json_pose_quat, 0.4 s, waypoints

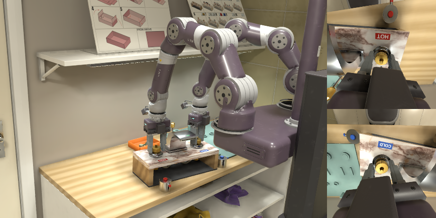R 386 -17 126, 0 0 -100, -20 98 0, 44. L 420 183 124, -1 0 -100, 30 96 -1, 45. Base. Camera -564 1046 686, 71 -64 -29, -66 -75 4
{"right": {"position": [0.386, -0.017, 0.126], "rotation": [0.001, 0.098, -0.995, -0.001], "gripper": 0.044}, "left": {"position": [0.420, 0.183, 0.124], "rotation": [0.005, -0.150, -0.989, 0.003], "gripper": 0.045}, "base": [0.000, 0.000, 0.000]}

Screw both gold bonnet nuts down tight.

{"right": {"position": [0.385, -0.016, 0.126], "rotation": [0.001, -0.189, -0.982, 0.000], "gripper": 0.003}, "left": {"position": [0.420, 0.184, 0.124], "rotation": [0.006, -0.426, -0.905, 0.002], "gripper": 0.000}}
